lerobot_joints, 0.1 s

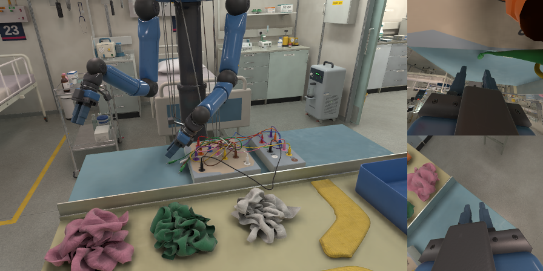R joints 42 3 122 0 -88 0, 432 -531 254, 45 -40 -80, -66 -75 0, 21. L joints -36 17 66 39 -70 104, 411 -192 58, -15 -63 -76, 97 -23 0, 40. Torso joints 837. Base. Camera 1483 -238 630, -89 17 -42, 20 98 -3
{"right_j1.pos": 41.8, "right_j2.pos": 3.2, "right_j3.pos": 121.9, "right_j4.pos": 0.0, "right_j5.pos": -88.2, "right_j6.pos": -0.2, "right_grip.pos": 22, "left_j1.pos": -36.4, "left_j2.pos": 16.9, "left_j3.pos": 66.2, "left_j4.pos": 39.1, "left_j5.pos": -70.0, "left_j6.pos": 103.6, "left_grip.pos": 43, "t1.pos": 836.5, "forward.pos": 0.0, "left.pos": 0.0, "turn_left.pos": 0.0}

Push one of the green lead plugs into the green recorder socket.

{"right_j1.pos": 41.7, "right_j2.pos": 3.2, "right_j3.pos": 121.9, "right_j4.pos": -0.1, "right_j5.pos": -88.2, "right_j6.pos": -0.1, "right_grip.pos": 22, "left_j1.pos": -35.0, "left_j2.pos": 16.3, "left_j3.pos": 68.1, "left_j4.pos": 39.0, "left_j5.pos": -71.9, "left_j6.pos": 103.4, "left_grip.pos": 43, "t1.pos": 836.5, "forward.pos": -0.1, "left.pos": -0.1, "turn_left.pos": 0.0}
